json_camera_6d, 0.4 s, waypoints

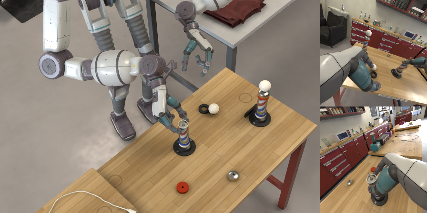R 79 71 1791, 68 68 27, -49 70 -53, 21, tips 21 28 153, 23 84 155, 9 56 78. L 142 -153 1966, -29 95 7, -90 -30 32, 39, tips 22 -17 154, 21 -98 155, 9 -54 93. Base. Camera 1565, -6 -64 -77
{"right": {"position": [0.079, 0.071, 1.791], "rotation": [0.550, -0.224, -0.805, -0.486, 0.697, -0.527], "gripper": 0.021, "thumb": [0.021, 0.028, 0.153], "index": [0.023, 0.084, 0.155], "middle": [0.009, 0.056, 0.078]}, "left": {"position": [0.142, -0.153, 1.966], "rotation": [-0.324, -0.032, -0.945, -0.900, -0.297, 0.319], "gripper": 0.039, "thumb": [0.022, -0.017, 0.154], "index": [0.021, -0.098, 0.155], "middle": [0.009, -0.054, 0.093]}, "base": [0.000, 0.000, 0.000]}

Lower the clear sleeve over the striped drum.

{"right": {"position": [0.075, 0.068, 1.790], "rotation": [0.550, -0.224, -0.805, -0.486, 0.697, -0.527], "gripper": 0.028, "thumb": [0.021, 0.023, 0.153], "index": [0.021, 0.091, 0.155], "middle": [0.009, 0.055, 0.080]}, "left": {"position": [0.142, -0.153, 1.966], "rotation": [-0.324, -0.032, -0.945, -0.900, -0.297, 0.319], "gripper": 0.039, "thumb": [0.022, -0.017, 0.154], "index": [0.021, -0.098, 0.155], "middle": [0.009, -0.055, 0.092]}, "base": [0.000, 0.000, 0.000]}
